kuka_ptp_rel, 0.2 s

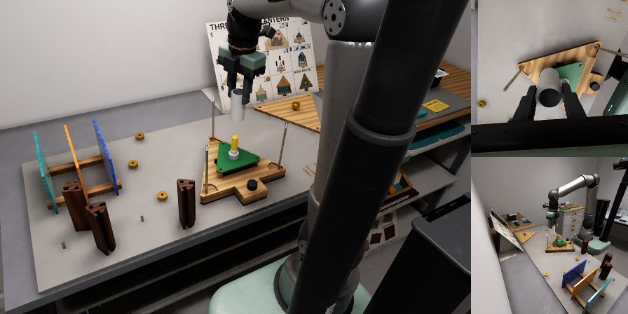R joints -2 5 -7 105 1 70 65, 462 -40 220, 1 0 -100, -94 -33 -1, 36. Torso joints 462. Base. Camera -210 366 660, 66 -40 -63, -48 -88 6

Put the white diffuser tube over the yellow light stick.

PTP_REL {A1 -1.57, A2 -4.52, A3 1.35, A4 5.62, A5 -0.38, A6 -0.93, A7 2.61}
GRIP(31.2)
